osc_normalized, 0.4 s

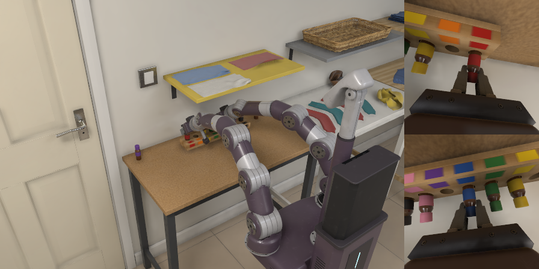R 698 -61 80, 77 1 -64, -1 100 1, 22. L 706 125 79, 76 0 -65, 0 100 1, 22. Base. Camera -606 872 1027, 71 -45 -54, -55 -84 -2

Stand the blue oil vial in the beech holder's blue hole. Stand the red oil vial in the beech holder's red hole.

[0.005, 0.004, -0.024, 0.000, 0.000, 0.000, 0.60, -0.004, -0.002, -0.024, 0.000, 0.000, 0.000, 0.59, 0.000, 0.000, 0.000]
